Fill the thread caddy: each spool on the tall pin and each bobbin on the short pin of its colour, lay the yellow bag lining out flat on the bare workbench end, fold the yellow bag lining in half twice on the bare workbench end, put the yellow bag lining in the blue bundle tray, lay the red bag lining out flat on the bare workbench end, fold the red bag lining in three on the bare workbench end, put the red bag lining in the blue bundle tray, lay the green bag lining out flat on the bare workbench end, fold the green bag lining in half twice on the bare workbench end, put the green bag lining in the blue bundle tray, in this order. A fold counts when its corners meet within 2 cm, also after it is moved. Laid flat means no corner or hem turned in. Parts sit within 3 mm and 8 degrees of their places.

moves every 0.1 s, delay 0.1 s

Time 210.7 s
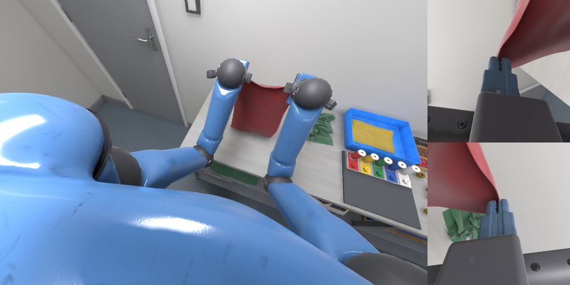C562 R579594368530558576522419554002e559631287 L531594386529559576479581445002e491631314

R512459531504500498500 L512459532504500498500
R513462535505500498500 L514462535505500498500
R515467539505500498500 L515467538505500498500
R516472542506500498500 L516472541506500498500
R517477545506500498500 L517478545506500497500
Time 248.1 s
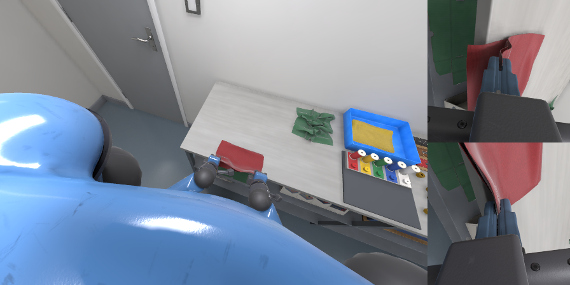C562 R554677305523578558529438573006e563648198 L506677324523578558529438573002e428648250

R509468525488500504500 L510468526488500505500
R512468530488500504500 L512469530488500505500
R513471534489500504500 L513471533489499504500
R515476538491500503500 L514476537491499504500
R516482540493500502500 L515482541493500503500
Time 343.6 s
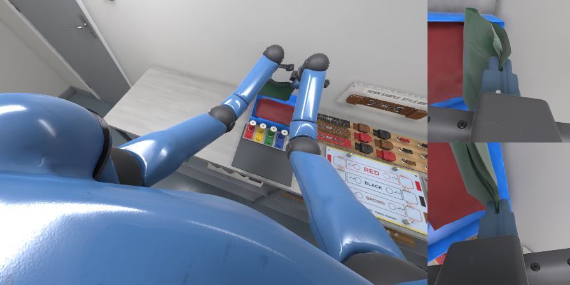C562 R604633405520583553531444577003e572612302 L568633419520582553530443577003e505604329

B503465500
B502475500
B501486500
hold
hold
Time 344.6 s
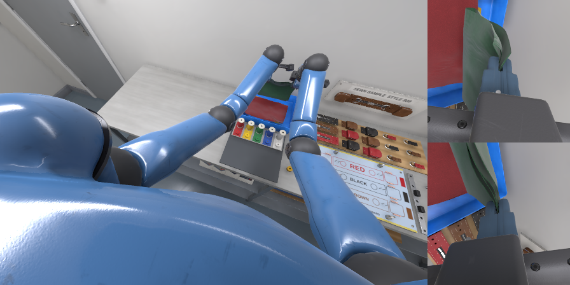C562 R604633405521583552531444577003e573612301 L569633419521582553530443577003e506604328

R510513516497500501500 L510513516505500498500
R510521517496500501500 L510522517505500498500
R509528514496500502500 L510529515504500498500
R507534505495500502500 L507534506
R500538490493500503500 L500537491497500501500
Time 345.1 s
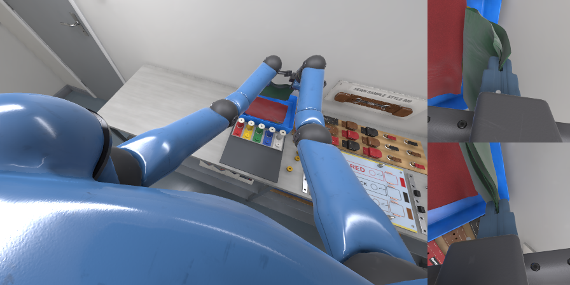C562 R609646412518587546532451581003e577598307 L574646426523578558528437573003e509597330

R493540478492500503500 L493540478492500503500
R489539472490500504500 L489538472489500504500
R488536471489500504500 L488536471488500505500
R489534472489500504500 L489534472488500505500
R490531474489500504500 L490532474488500504500
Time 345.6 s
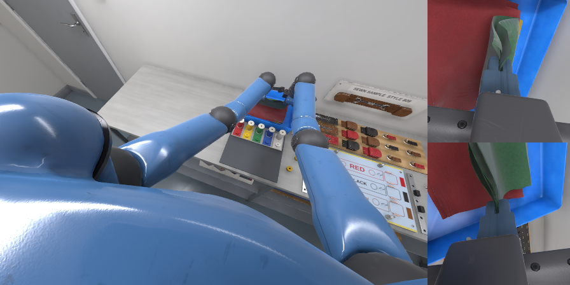C562 R604667398512595530535468588003e576606304 L569667412516589543532454583003e507605327

R490528475489500504500 L490528475489500504500
R491525477490500504529 L491525477491500504529
R492521480492500504500 L492521481493500503500
R495514486494500502500 L494514486495500502500
R498506493497500501500
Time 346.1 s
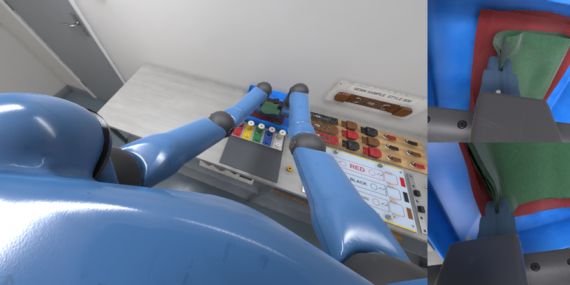C562 R600680387505599514537485592017e575607303 L564679401511595529535469589003e506608326

R499499499 L499500498
R500497500
R499497498 L499497498498500500500
R498498493499500500500 L497497493496500501500
R496495489497500501500 L496493489494500503500
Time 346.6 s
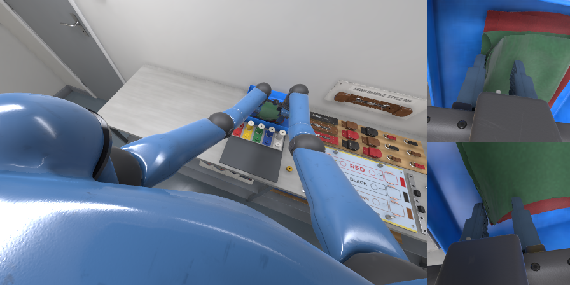C562 R599679385505599512537487592032e575610302 L564679399510596525535473590032e506609325

R495486488 L496486488491500504500
R496476489498500501514 L496476490491500503514
R499468491 L494468493492500503500
R501466494 L495467495494500502500
R501475494 L495474497496500501500
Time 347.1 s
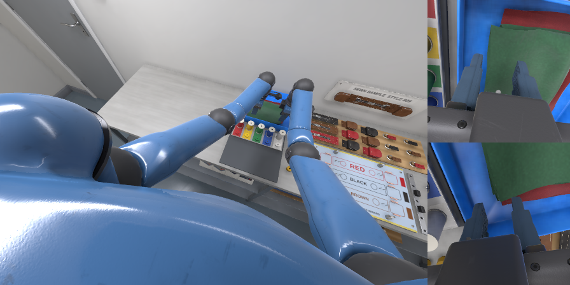C562 R598666380504599510537490592039e574615298 L561666395505599511536488592046e506605328

R501485495 L496485497498500501500
R501494498
L500499500
hold
hold
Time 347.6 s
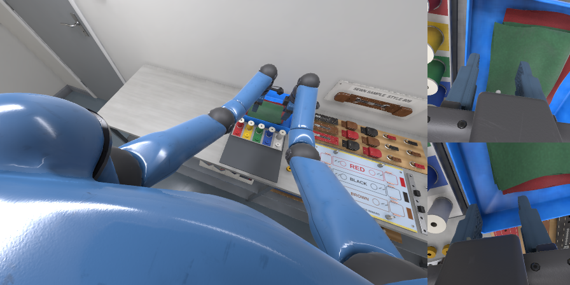C562 R598662379503600509537490592046e574616298 L560662394504599509536490593046e506605328

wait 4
R500499499 L500499499
hold
hold
hold
R501494491502500499524 L494494494502500500524
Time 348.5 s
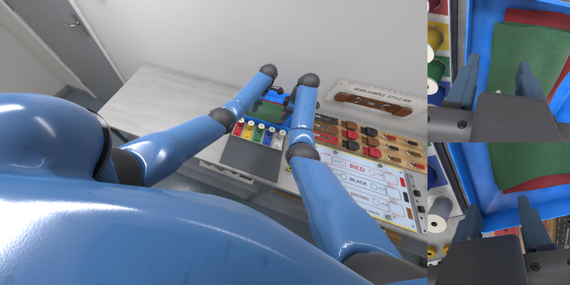C562 R598662379503600509537490592046e575616298 L560662394504599510536490593046e506605328

R502488481505500498500 L487489487504500499500
R502485473507500497500 L481485481505500498500
R502481468507500497500 L478481477506500497500
R503479464508500497500 L475479475507500497500
R504478462509500497500 L473477473507500498500
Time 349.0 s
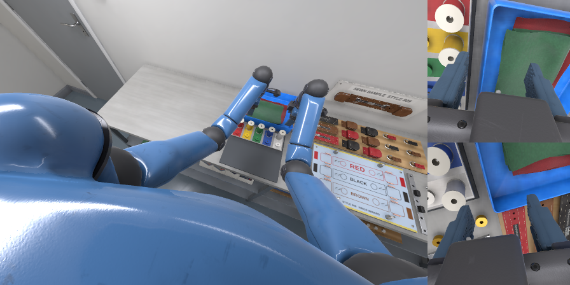C562 R600653365508597522536476590070e573631284 L550653384508598520536478591070e497625316

R504480466508500497500 L476479475506500498500
R503485474505500498500 L482485481505500499500
R502491484503500499500 L489491489503500499500
R500497494501500499500 L495496496501500500500
hold
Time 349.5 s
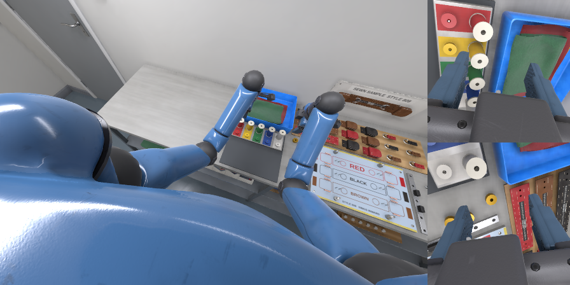C562 R601646352512594531535466588070e572638274 L542646376511595528535470589070e491634310

hold
hold
hold
hold
hold
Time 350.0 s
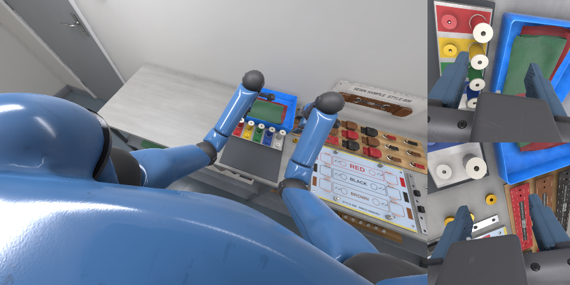C562 R601646353512594531535467588070e571638274 L542646376511596528535470589070e491633309

hold
hold
hold
hold
hold
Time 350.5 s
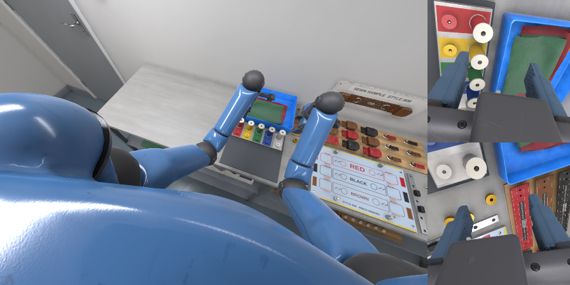C562 R601646352512594531535467588070e571638274 L542646376511596528535470589070e491633309

hold
L500500500
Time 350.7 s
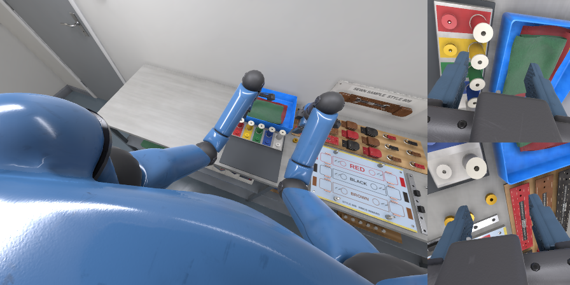C562 R601646353512594531535467588070e571638274 L542646376511596528535470589070e491633309

done
